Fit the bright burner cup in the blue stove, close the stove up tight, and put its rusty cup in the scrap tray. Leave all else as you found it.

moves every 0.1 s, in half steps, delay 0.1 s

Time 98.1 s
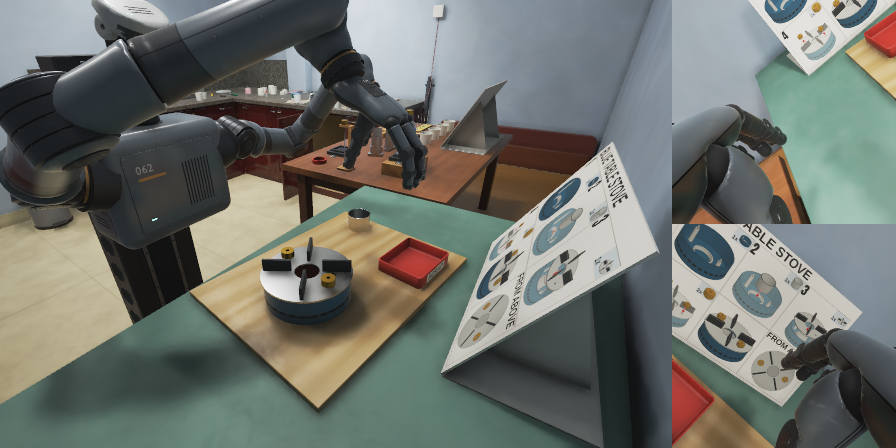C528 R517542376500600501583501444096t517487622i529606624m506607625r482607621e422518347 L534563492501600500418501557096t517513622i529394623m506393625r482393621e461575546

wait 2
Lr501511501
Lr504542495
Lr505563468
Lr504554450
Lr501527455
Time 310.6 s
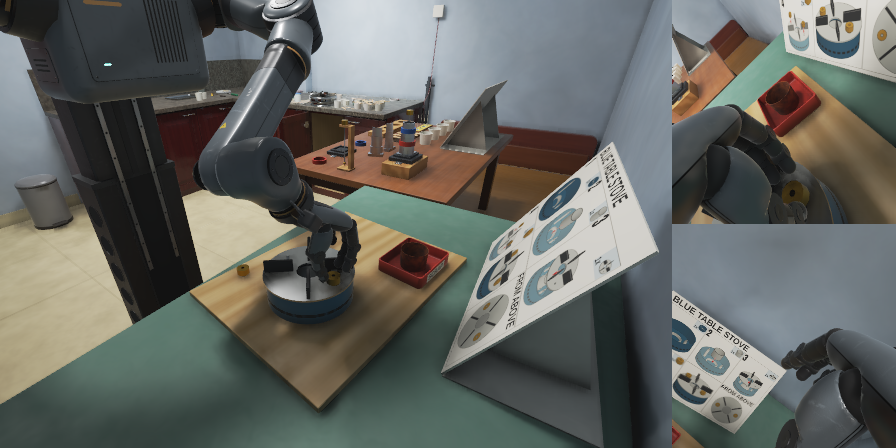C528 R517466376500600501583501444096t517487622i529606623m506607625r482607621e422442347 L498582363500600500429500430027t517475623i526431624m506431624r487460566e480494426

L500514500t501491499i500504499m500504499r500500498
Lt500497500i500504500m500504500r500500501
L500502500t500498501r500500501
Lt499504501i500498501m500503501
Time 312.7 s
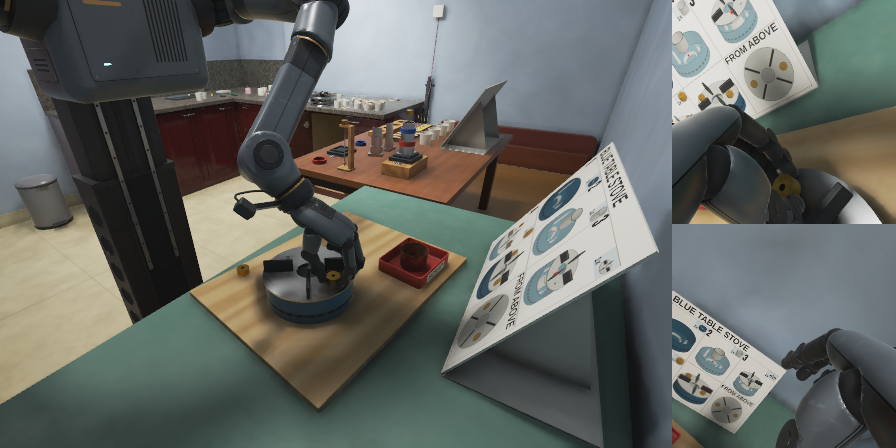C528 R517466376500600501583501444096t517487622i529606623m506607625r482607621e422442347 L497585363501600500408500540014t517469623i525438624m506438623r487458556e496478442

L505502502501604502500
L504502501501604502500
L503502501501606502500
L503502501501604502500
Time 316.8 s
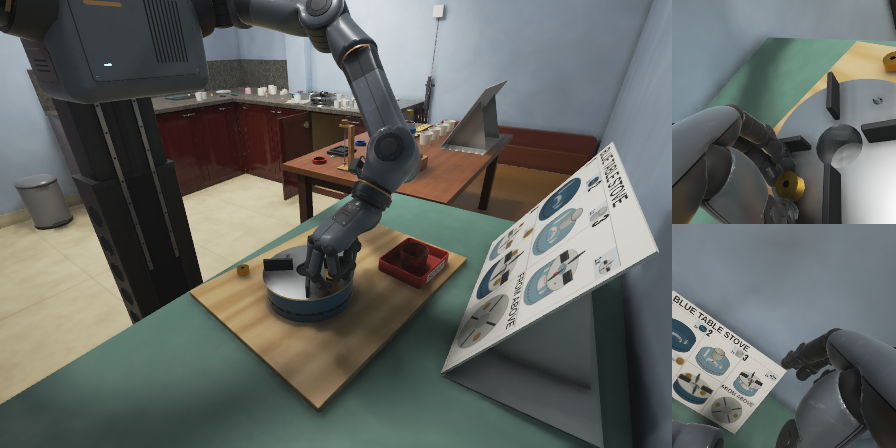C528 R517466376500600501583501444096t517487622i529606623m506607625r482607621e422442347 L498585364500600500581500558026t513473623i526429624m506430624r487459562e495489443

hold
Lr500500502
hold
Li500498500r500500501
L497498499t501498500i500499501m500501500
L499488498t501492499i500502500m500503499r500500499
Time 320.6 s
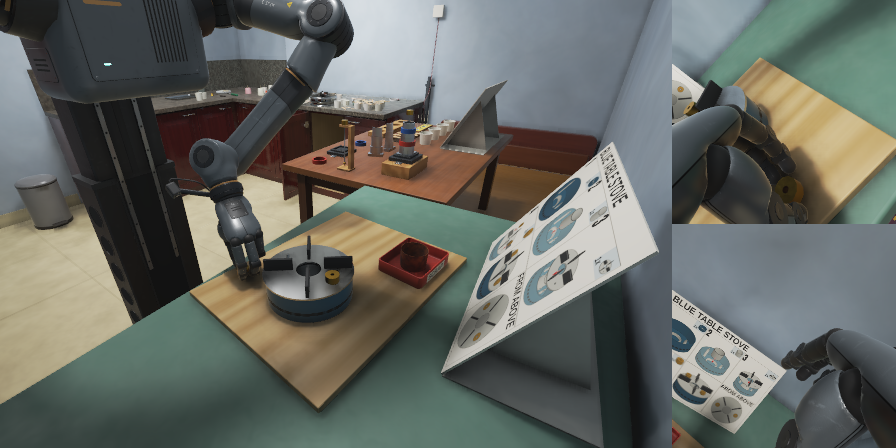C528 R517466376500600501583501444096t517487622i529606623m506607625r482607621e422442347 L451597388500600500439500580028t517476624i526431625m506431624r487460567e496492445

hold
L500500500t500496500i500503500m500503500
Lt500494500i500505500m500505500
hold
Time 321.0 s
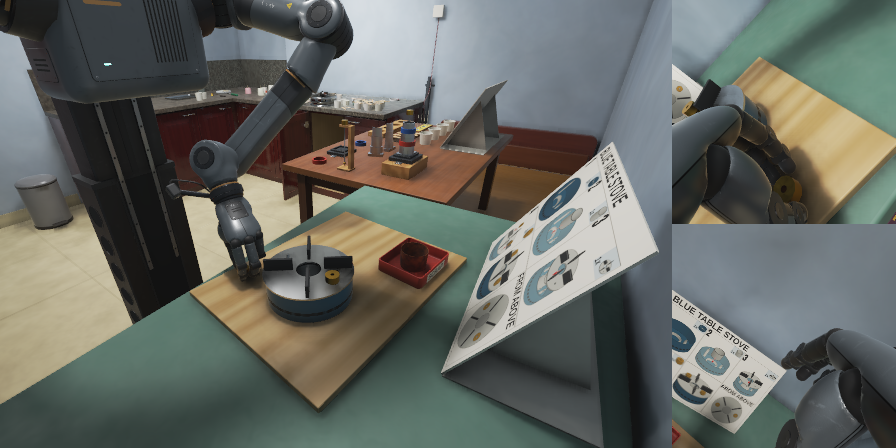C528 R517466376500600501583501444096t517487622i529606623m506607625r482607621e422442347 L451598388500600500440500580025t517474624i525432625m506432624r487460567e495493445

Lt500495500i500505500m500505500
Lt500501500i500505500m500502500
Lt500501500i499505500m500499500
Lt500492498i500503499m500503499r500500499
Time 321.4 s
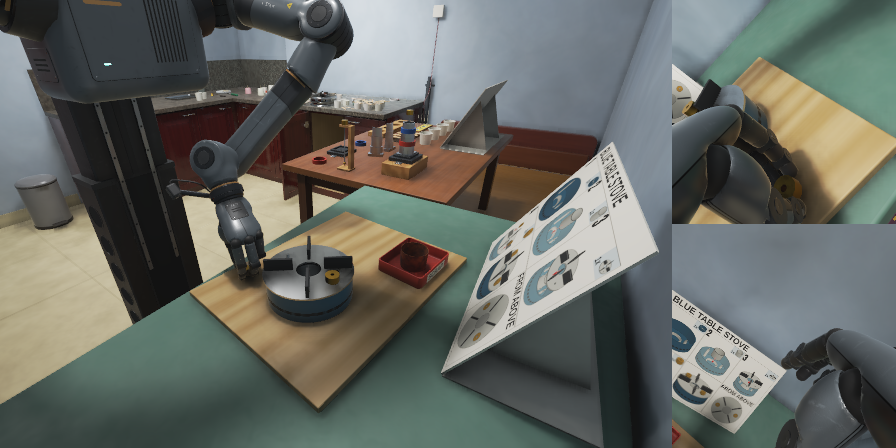C528 R517466376500600501583501444096t517487622i529606623m506607625r482607621e422442347 L451597388500600500440500580019t517473624i525438625m506436625r487460567e495493445

Lt501484496i500504498m500506498r500500497
Lt501486496i500503498m500506498
Lt501490497m500505498r500500497
Lt501489497i500505499m500506498r500500497
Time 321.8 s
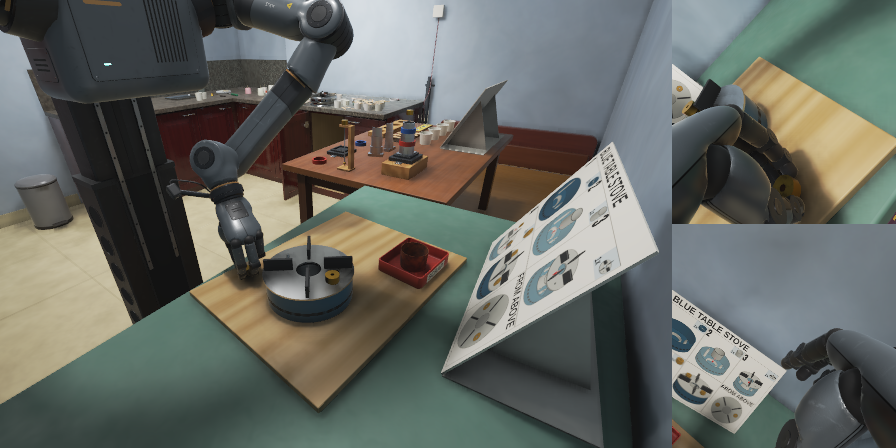C528 R517466376500600501583501444096t517487622i529606623m506607625r482607621e422442347 L451598388500600500440500580016t517469623i525437624m506436625r487460564e496493445

Lt502487496i499506498m500507497r500500497
Lr500500497
L500498500t502486496i499507498m500508497r500500497
L500488500
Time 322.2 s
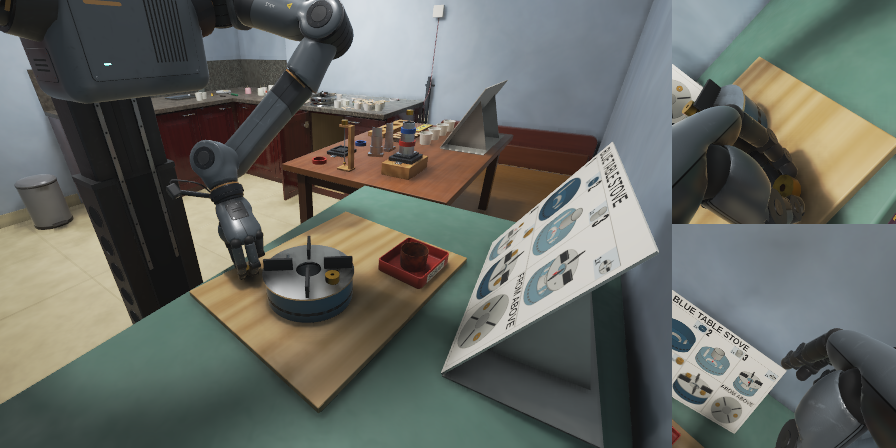C528 R517466376500600501583501444096t517487622i529606623m506607625r482607621e422442347 L451598388500600500440500580016t517469623i525437624m506436624r487460561e496493445

L500472500t501485496r500499497
L500450500m500508497e509460501
L500430500i499508498e511444502
L502420499500496500500t502483495m500509497r500499499e511442507
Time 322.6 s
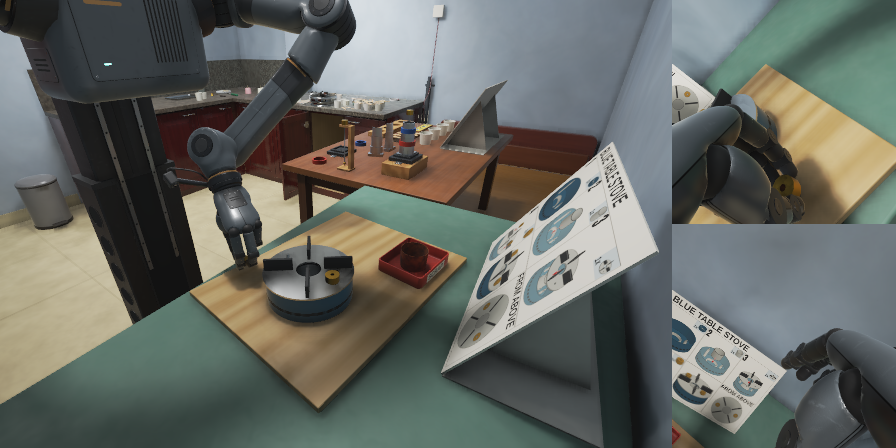C528 R517466376500600501583501444096t517487622i529606623m506607625r482607621e422442347 L451588388500600500440500580015t517469623i525438625m506436625r487459557e497485446

L506420498500490500500t502482494i499509497m500510496e510444511
L514436497502476499500t502481494r500499499
L526458495502458499500
L538480493499438498500e495516493
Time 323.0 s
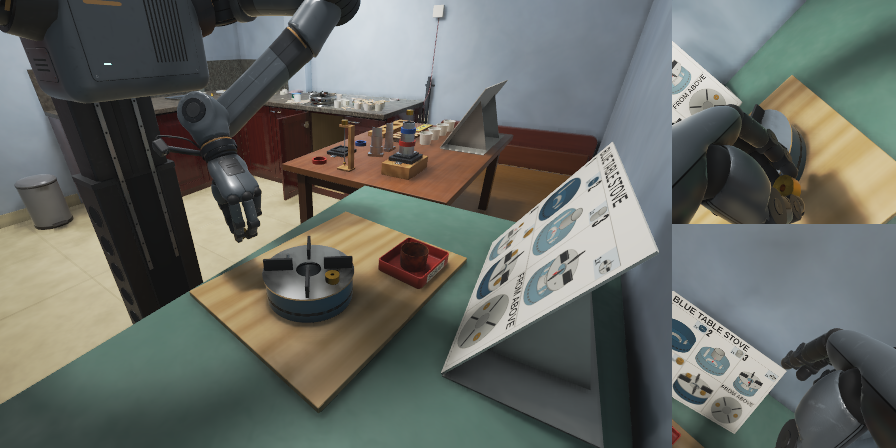C528 R517466376500600501583501444096t517487622i529606623m506607625r482607621e422442347 L454574387500600500426500568015t517469623i525438624m506436625r486458556e499477448

L545494490499426498500e494528489
L547500489500420500500e491536486
L547500489500418500500e489542487
L549500489499418498500e490536489
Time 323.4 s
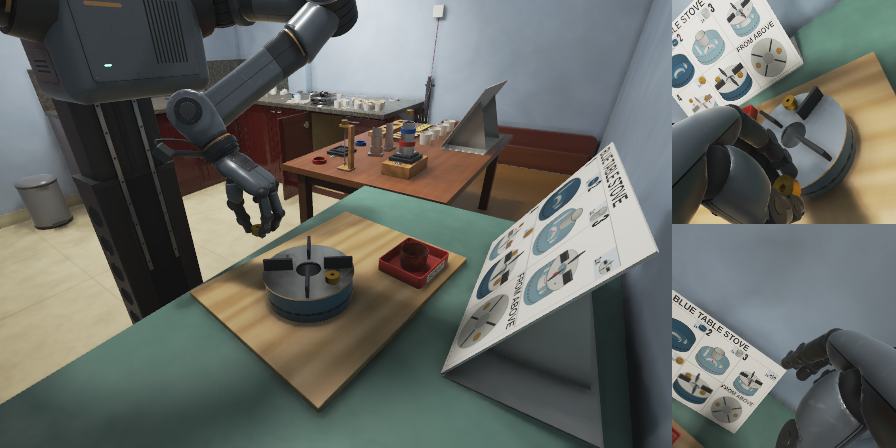C528 R517466375500600501583501444096t517487622i529606623m506607625r482607621e422442347 L464573385499600500401499517015t517469623i525438624m506436625r486458556e498484446

L550502491501420497500e487538488
L542508491502430499500e488534490
L534514494500444500500e488530490
L522518496499464498500
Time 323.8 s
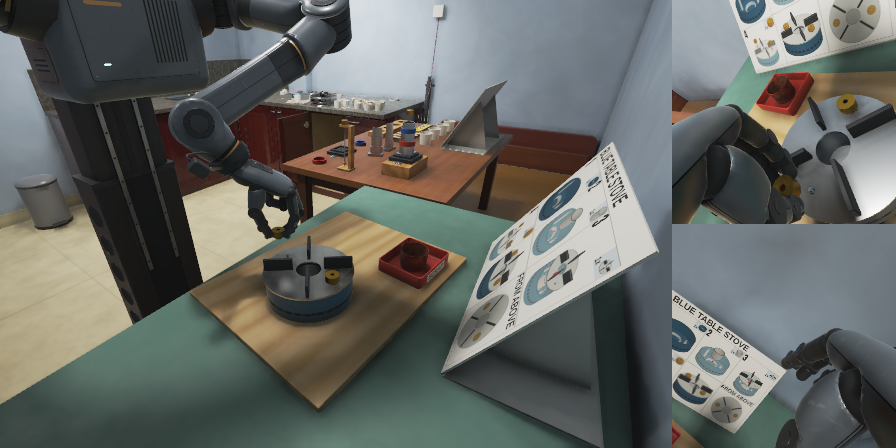C528 R517466376500600501583501444096t517487622i529606623m506607625r482607621e422442347 L474575383499600500406499466015t517469623i525438624m506436625r486458556e495491444

L512516498499482498500
L502510499
hold
hold
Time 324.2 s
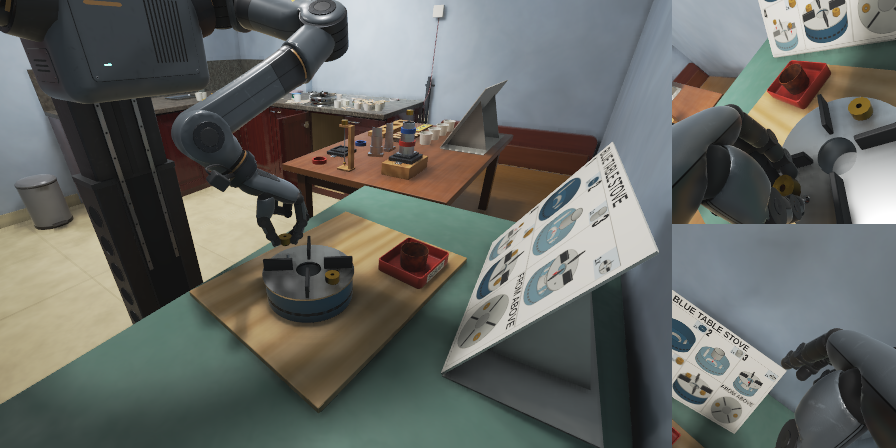C528 R517466376500600501583501444096t517487622i529606623m506607625r482607621e422442347 L475577383500600500409500458015t517469623i525438624m506436625r486458556e494494443

hold
L502506499
L504514501
L503522501
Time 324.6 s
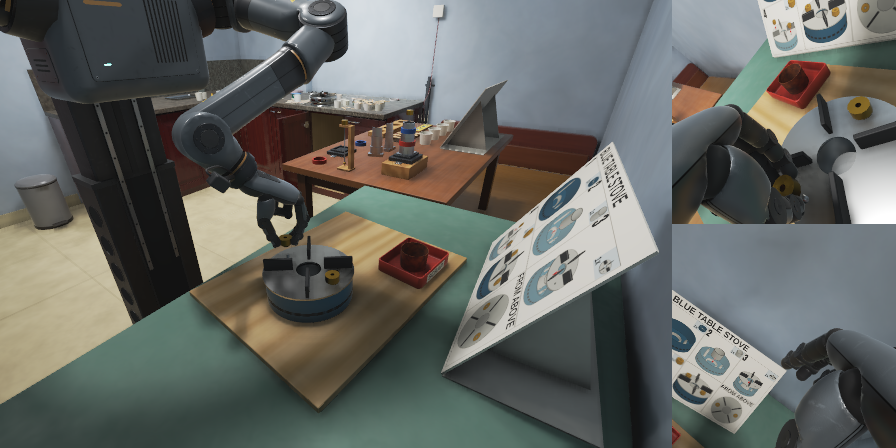C528 R517466376500600501583501444096t517487622i529606623m506607625r482607621e422442347 L476579383500600500409500459015t517469623i525438624m506436625r486458556e494494443

L502524499
L500520500
L500514500
L500508500
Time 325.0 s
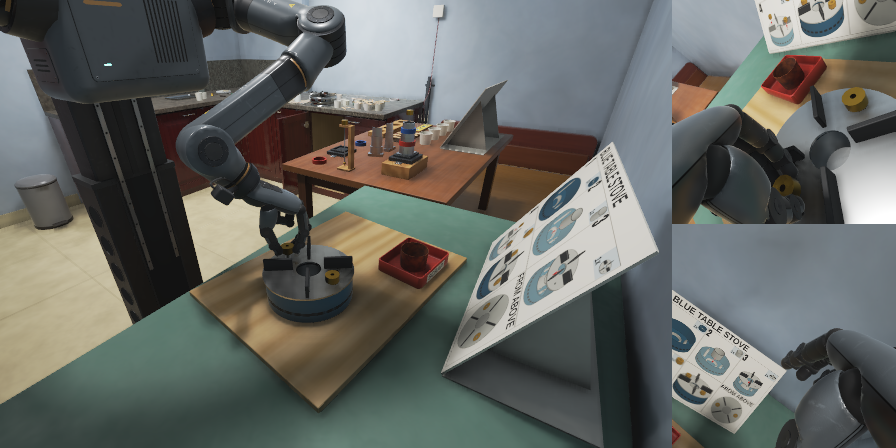C528 R517466376500600501583501444096t517487622i529606623m506607625r482607621e422442347 L476583383500600500409500459015t517469623i525438624m506436625r486458556e493497443

L500504500
hold
hold
L501500502500516500500
L501500502500536500500
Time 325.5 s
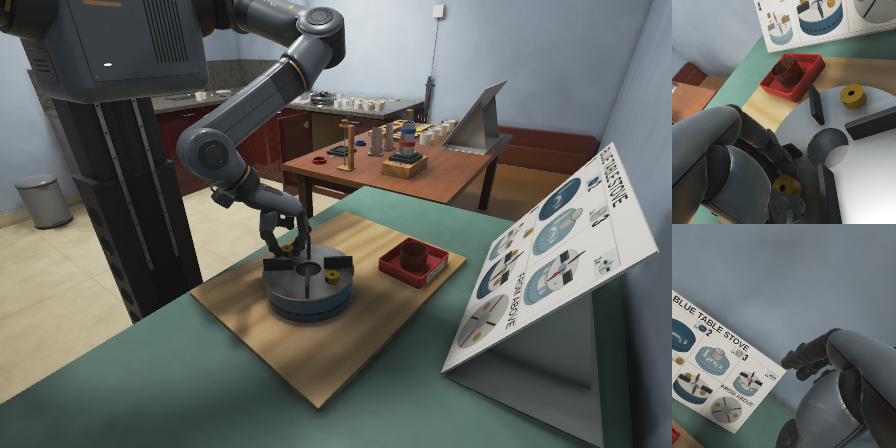C528 R517466376500600501583501444096t517487622i529606623m506607625r482607621e422442347 L476583383500600500409500459015t517469623i525438624m506437624r486458556e493497443

L501500502500556500500e517466513
L501500502500574500500
L501500502500596500500e529442532
L502502499501612502500
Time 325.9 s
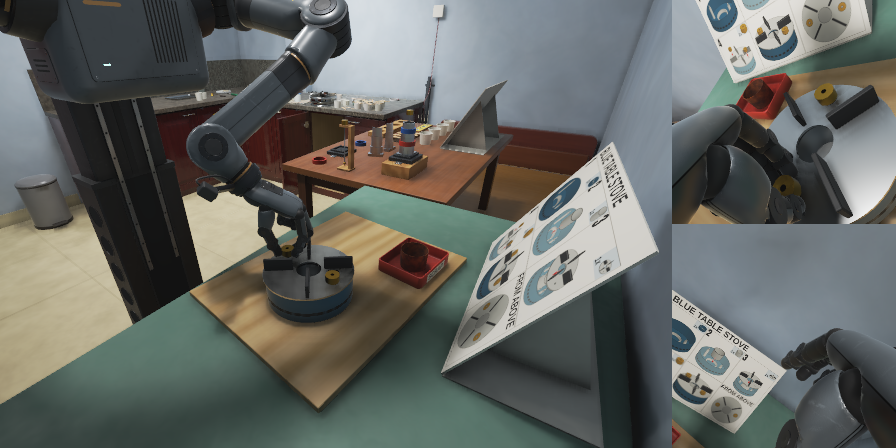C528 R517466376500600501583501444096t517487622i529606623m506607625r482607621e422442347 L475583383501600500400501505014t519469624i525437625m506438624r486458556e498488447

L502502499501620502500e529436551
L503504501501622504500t498482494i499510497
L501504502501622504500e526462573
L501502502501622502500
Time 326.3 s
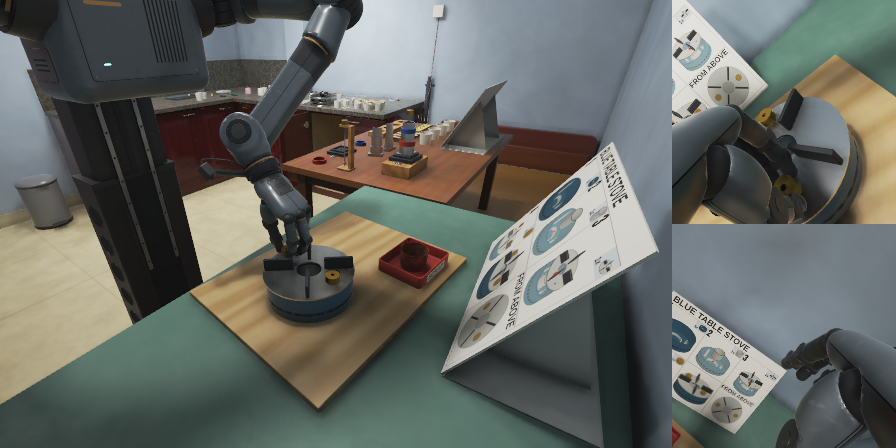C528 R517466376500600501583501444096t517487622i529606623m506607625r482607621e422442347 L475583383501600500440500580015t518469624i525438624m506438624r486458556e503477459

L503502501501622502500
L503502501501622502500
L501504502501622502500
L500506500503620503500
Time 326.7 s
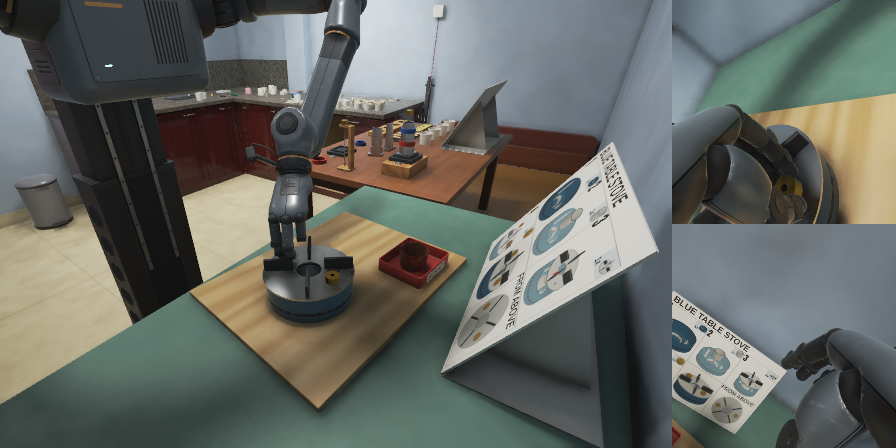C528 R517466376500600501583501444096t517487622i529606623m506607625r482607621e422442347 L476583384501600498523501597014t520469624i525437625m506439625r486458556e505476468

L500506500505606502500
L499504498504590501500
L499502498504568501500
L499502498503548501500t499486496i500506498m500507497
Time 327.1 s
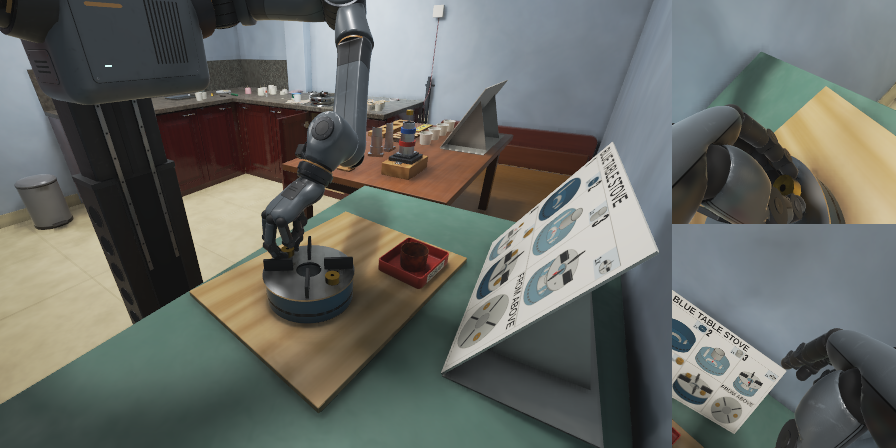C528 R517466376500600501583501444096t517487622i529606623m506607625r482607621e422442347 L476583384500600499582501557015t518469624i525438624m506437624r486458556e504480461

L499502498502524499500t500495499i500502500m500502500
Lt501500500i500499500m500499500
Lt501501500i500498500
L499502498t500501500i500498500m500498500
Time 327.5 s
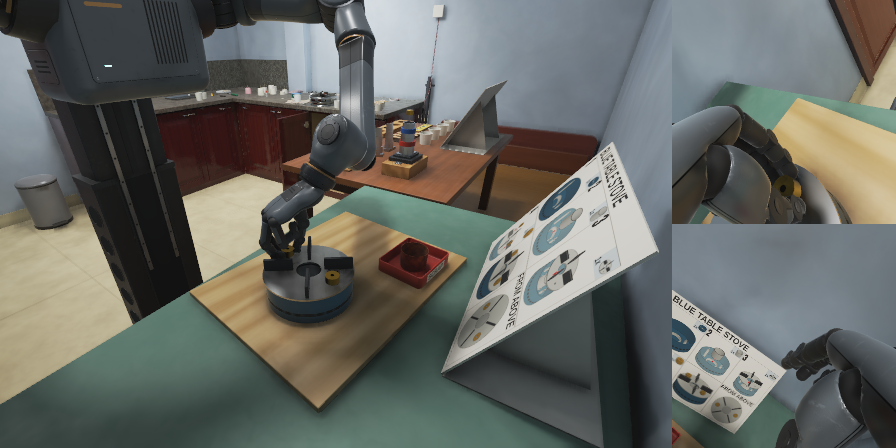C528 R517466376500600501583501444096t517487622i529606623m506607625r482607621e422442347 L476583384500600500590500543017t517470624i525437625m506436625r486458556e503481458

Lt500502500i500497500m500498500
Lt500505500i500495500m500495500r500501502
Lt499505499r500501505
Lt499503500m500497500r500501505
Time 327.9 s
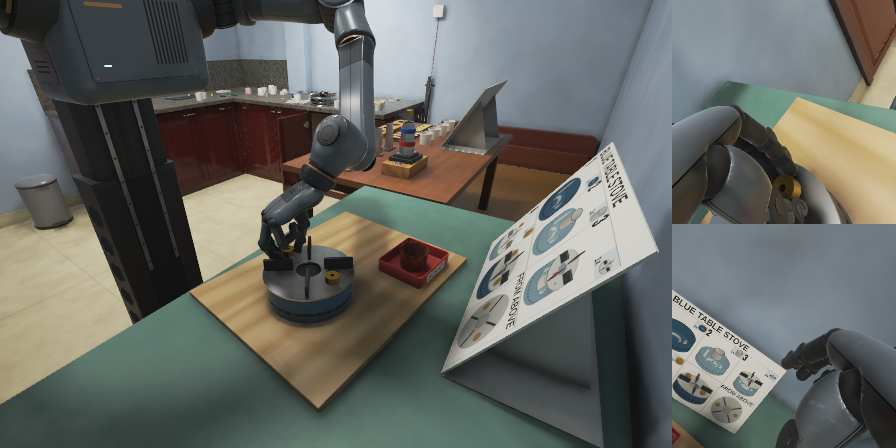C528 R517466376500600501583501444096t517487622i529606623m506607625r482607621e422442347 L476584384500600500590500544022t518473624i525434625m506434624r486458556e503481458

Lr500501505
L500498500500498500500r500501505
L500490500500476500500t500499500r500501505
L500482500500448500500
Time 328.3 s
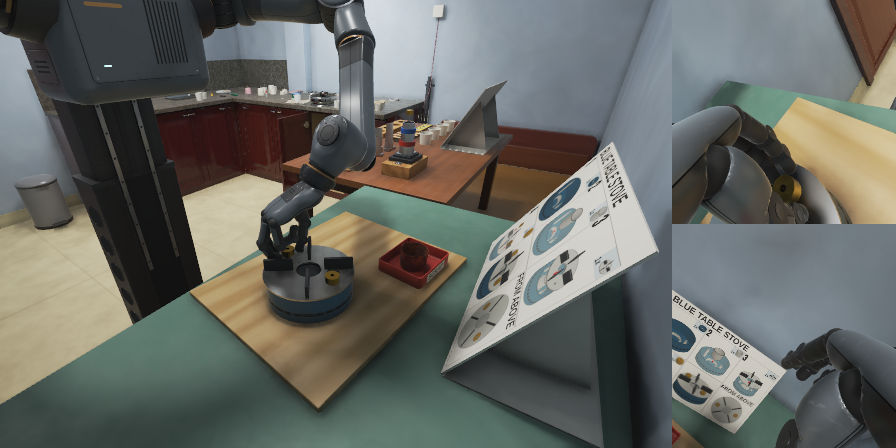C528 R517466376500600501583501444096t517487622i529606623m506607625r482607621e422442347 L476583384500600500590500544028t517476624i525431625m506431624r487459563e503481458

L501480502498418501500
L499482503498394501500r500500501
L498488501499382498500
L497494499499378498500
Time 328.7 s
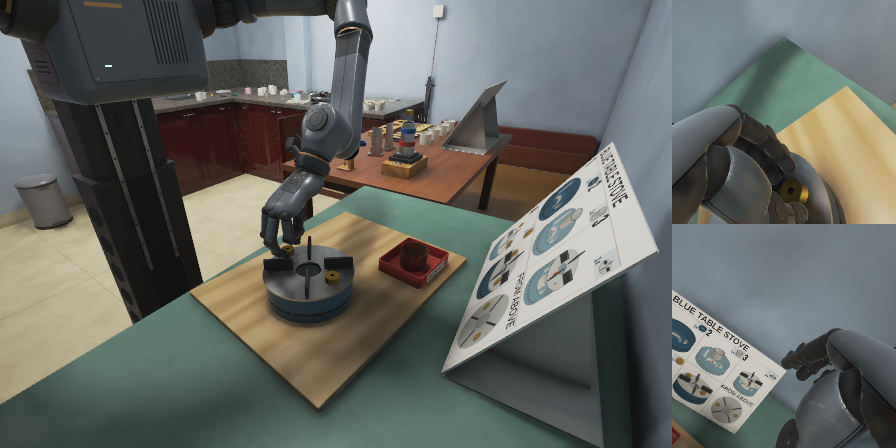C528 R517466376500600501583501444096t517487622i529606623m506607625r482607621e422442347 L476580384500600500552500585028t517476624i525431625m506431624r487460566e505474467

L497498497497378499500
L499500498497380499500e500526481
L501502502499380498500
L499502504502378499500
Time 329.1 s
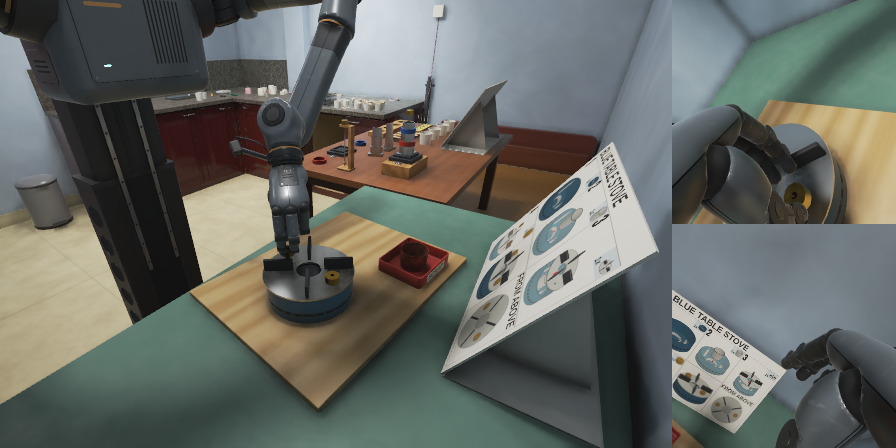C528 R517466375500600501582501443096t517487622i529606623m506607625r482607621e422442347 L476579383499600499456500590028t517476624i525431625m506431624r487460567e504474462

L498502501501380497500e481564441
L497500499501380497500e471564432
L497500497501380497500
L497500497501382497500e464568447
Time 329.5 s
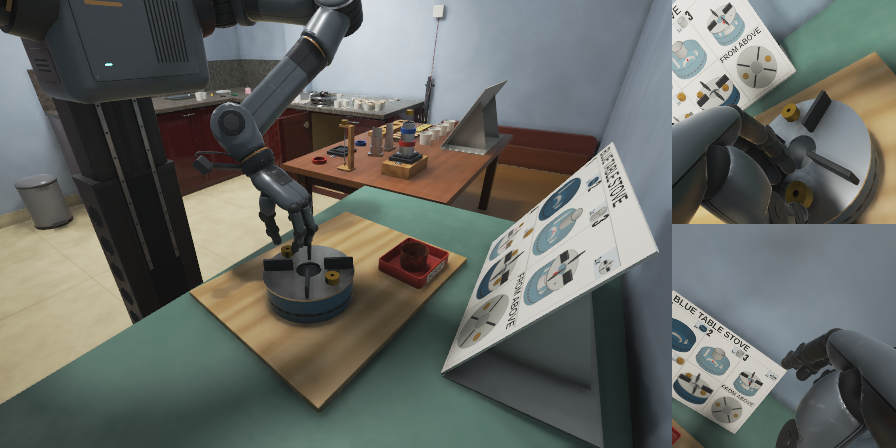C528 R517466376500600501583501444096t517487622i529606623m506607625r482607621e422442347 L476579383499600499406500533028t517475624i526431625m506431624r487460567e501484453

L497502499502404499500
L497500499502430499500e474526465
L497500499502462499500
hold
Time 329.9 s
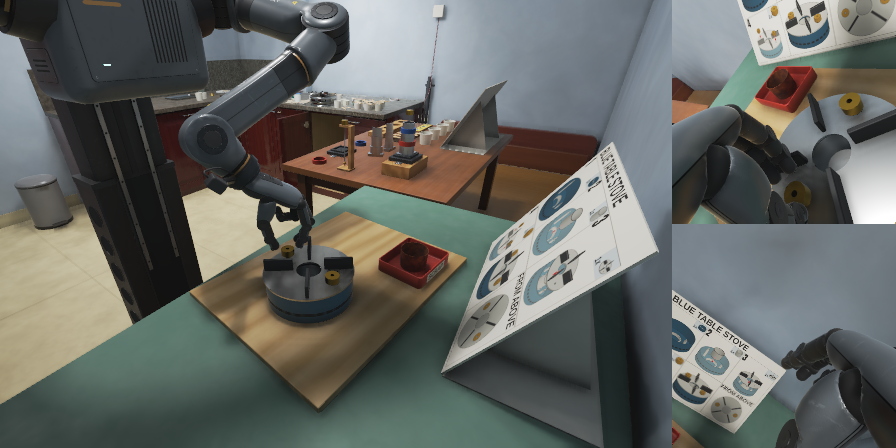C528 R517466375500600501583501444096t517487622i529606623m506607625r482607621e422442347 L476579383500600500407500463028t517475624i526431625m506431624r487460567e495495444

hold
L500500500
L500502500
L502514499
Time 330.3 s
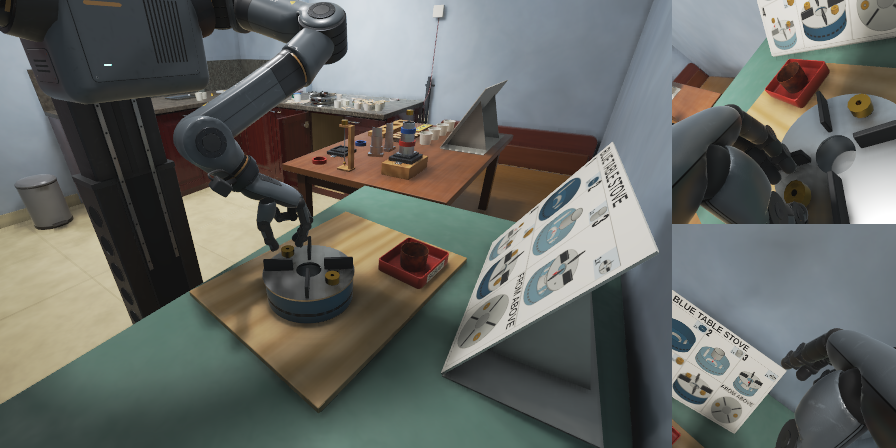C528 R517466376500600501583501444096t517487622i529606623m506607625r482607621e422442347 L476579383500600500409500458028t517475624i525431625m506431624r487460567e494495443

L502526499t500497500i500503500m500503500
L500524500t500494500i500505500m500505500
L500514500
L500506500t500495500i500505500m500505500
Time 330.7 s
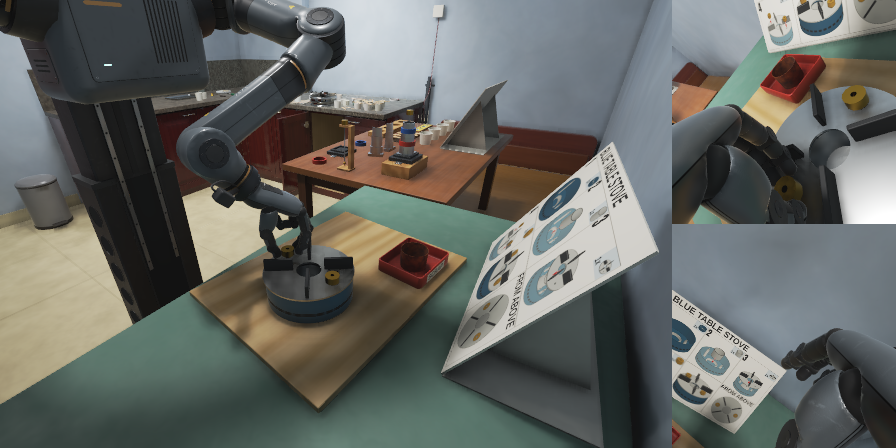C528 R517466376500600501583501444096t517487622i529606623m506607625r482607621e422442347 L476584383500600500409500458020t517472624i525435625m506435624r487460567e493497443

Lt500500499i500505500m500505500
Lt500501500i500505500m500499500
L500500500500504500500t500494498i500502499m500502499
L498500501500524500500t501485496i500504498m500504497r500500497
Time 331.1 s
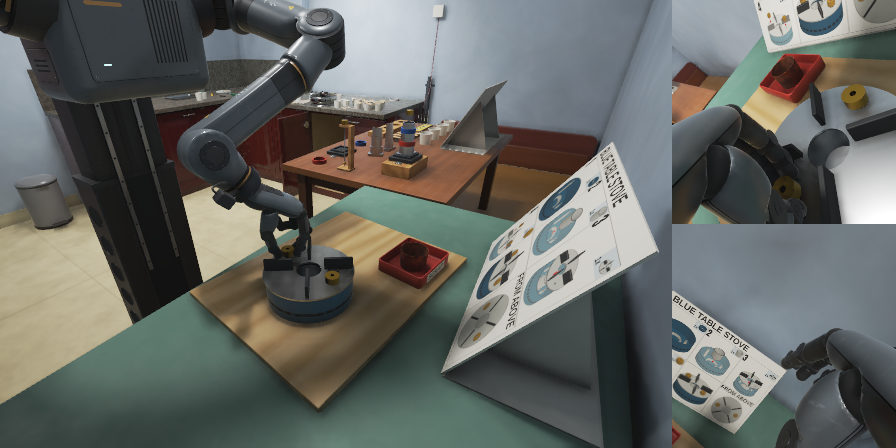C528 R517466376500600501583501444096t517487622i529606623m506607625r482607621e422442347 L476584383500600500409500459018t517472624i525438625m506436625r487460567e493497443

L498500501500550500500t501480494i500506497m500508497e517466511
L501500502500582500500t501485496m500506498r500500497
L501500504500608500500t501485496m500507498r500500497e533440537
L503500501501620502500t500483495i499509497m500507497r500500497e534432547
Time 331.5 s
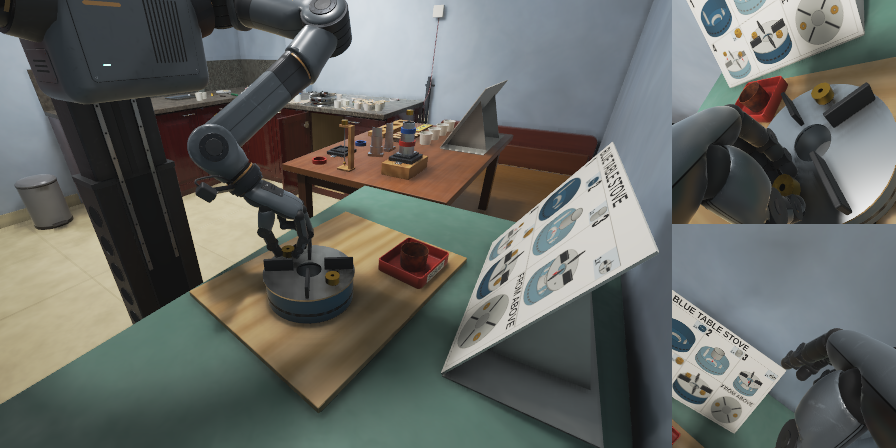C528 R516466376500600501583501444096t517487622i529606623m506607625r482607621e422442347 L476584383501600500401501513015t519469623i525436624m506438625r487460563e498488447

L504502501501622504500t499482494i499511497m500507496r500500497e530434555
Re500500500 L503504501501622504500t498482494r500500497e528438560
L503502501501624504500m500508496e527462575
L501500502501622504500r500499497
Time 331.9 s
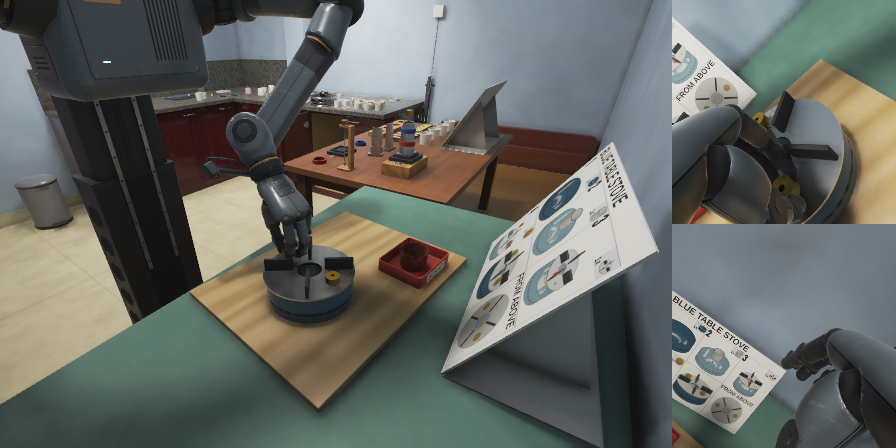C528 R517467375500600501583501444096t517487622i529606623m506607625r482607621e422442347 L475584383501600500448500586015t517469623i525439624m506437624r487460560e503477459

L503502503499622503500
L503502501499622503500
L500504500503624501500m500507497r500499499
Re500500500 L499506498505624502500e498528488
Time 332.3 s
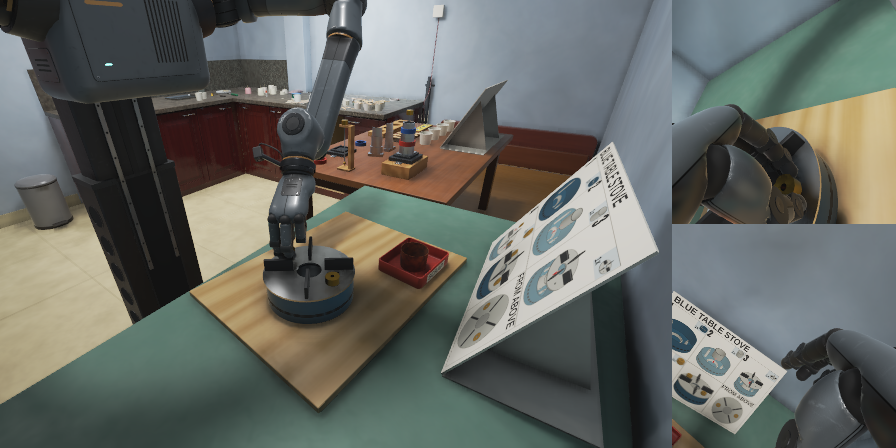C528 R517466377500600500583501444096t517487622i529606623m506607625r482607621e422442347 L476583384501600498534502594014t519468623i525436625m506438625r487459557e505476468

L497506499505620502500
L500504500506598500500
L499502498504570501500t500486496i500507498m500507497r500499499
L499502498503538501500t501495499i500502500m500502500r500499500
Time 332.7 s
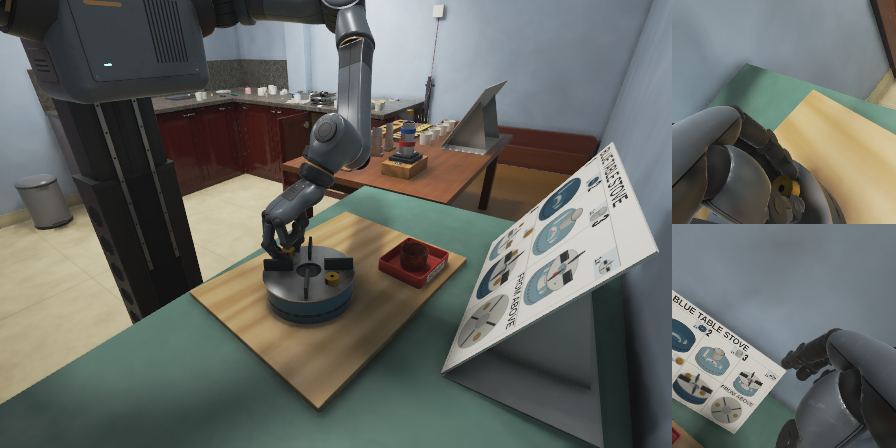C528 R517466375500600501583501444096t517487622i529606623m506607625r482607621e422442347 L476584384500600499585500553015t517469623i525438624m506437624r487458557e504481463

L499500498t501499500i500498501m500499501r500501500
L499500498502504499500t501500499i500497500m500498500r500501501
Lt501501500i500497500m500498500
L499502498500500500500t501501500i500497500m500497500
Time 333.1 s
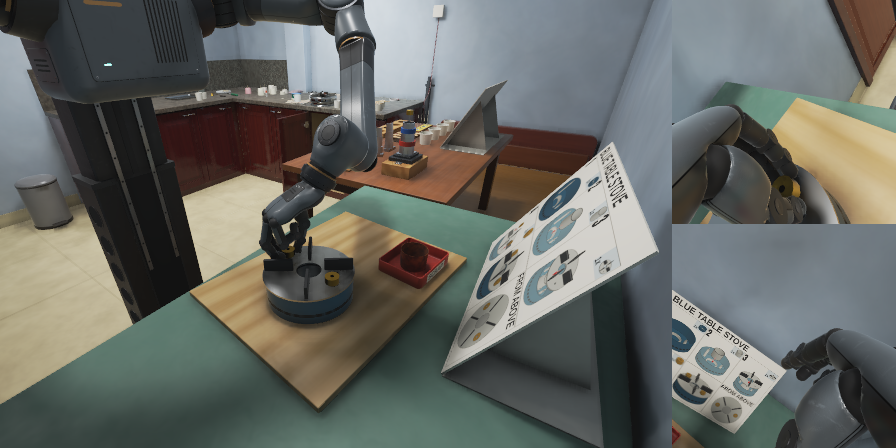C528 R517466376500600501583501444096t517487622i529606623m506607625r482607621e422442347 L476584384500600500590500543019t518471624i525436625m506435625r487458557e503482459

Lt500504500i500495500m500495500r500500501
Lt499505500m500496500r500501505
Lm500498500r500502506
Lt499502500r500501506
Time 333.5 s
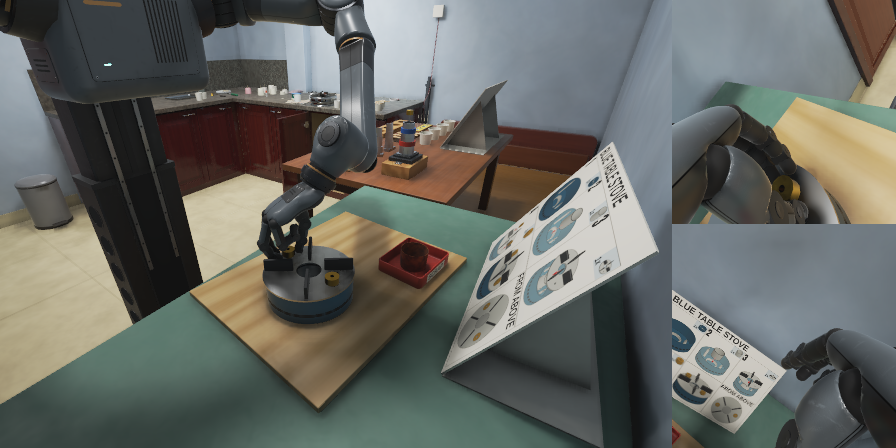C528 R517466376500600501583501444096t517487622i529606623m506607625r482607621e422442347 L476584384500600500590500543027t518475624i525431625m506431625r487459560e503482459

L499498498500496500500r500500505
L499490498500474500500t500499500
L500482500500448500500
L499480503500418500500r500500501
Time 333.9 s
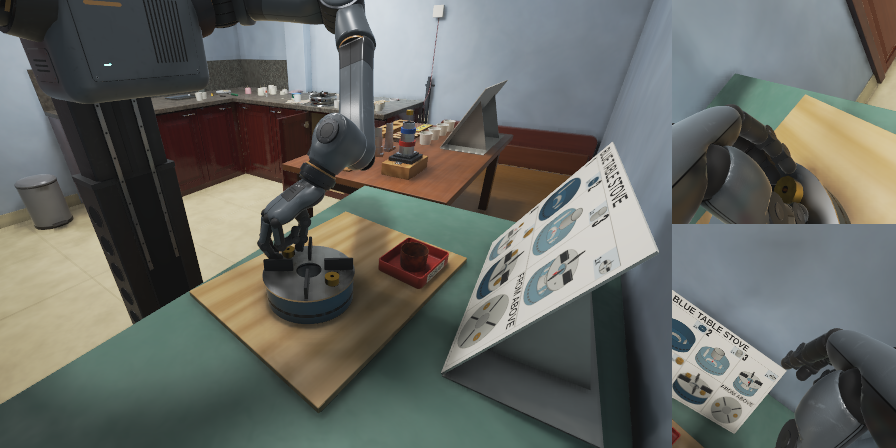C528 R517466375500600501583501444096t517487622i529606623m506607625r482607621e422442347 L476582383500600500580500560028t517476624i526431625m506431625r487460566e504480463

L499482503499394498500
L498486501497382499500
L497494499497380499500
L499498496498378501500e494478470
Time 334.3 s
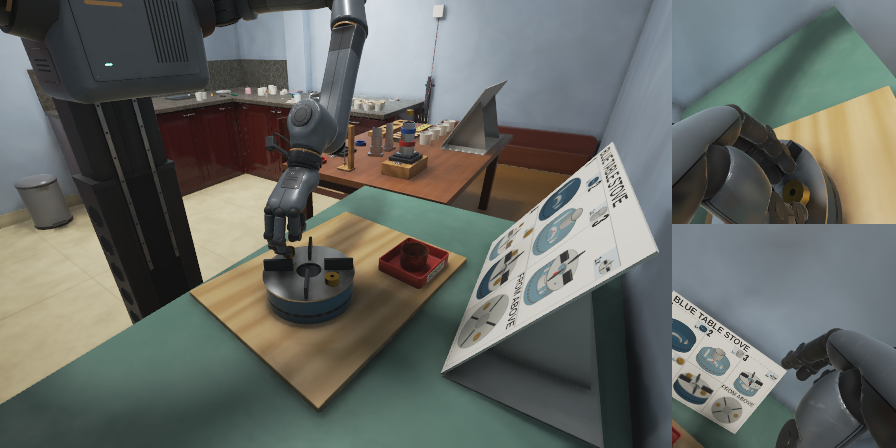C528 R517466376500600501583501444096t517487622i529606623m506607625r482607621e422442347 L476579384500600500522500598028t517475624i526431625m506431625r487460567e505472467

L501500497499378498500e496514470
L501502502501378497500
L499502504501380497500e487548445
L499502503501378497500e478552433
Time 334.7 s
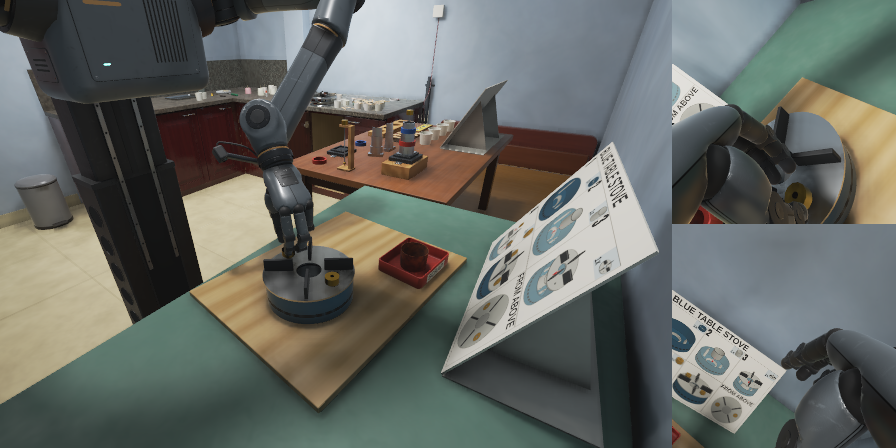C528 R517466376500600501583501444096t517487622i529606623m506607625r482607621e422442347 L476579383499600499429500570028t517475624i526431625m506431625r487460567e503475457

L497502499501380497500
L496500495501380497500e468568439
L497500497501384497500
L496500499502404499500e468554458
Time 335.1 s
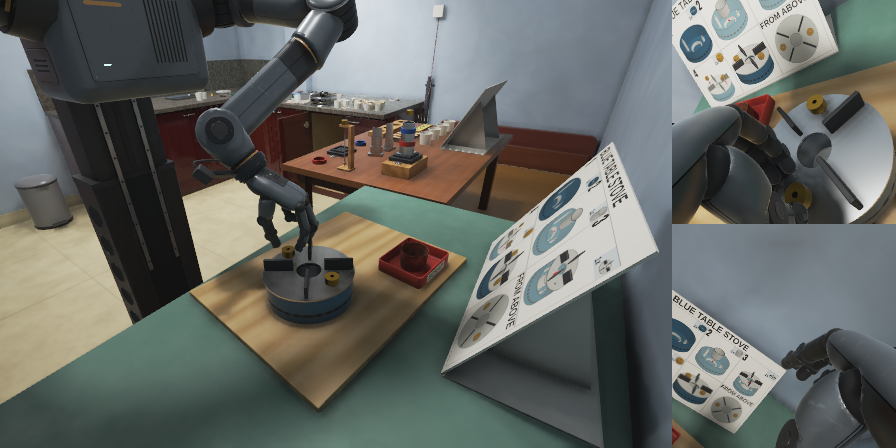C528 R517466375500600501583501444096t517487622i529606623m506607625r482607621e422442347 L476579383500600499401500490028t517475624i526431625m506431625r487460567e497488446

L496502501502430499500
L497500499502462499500
hold
hold
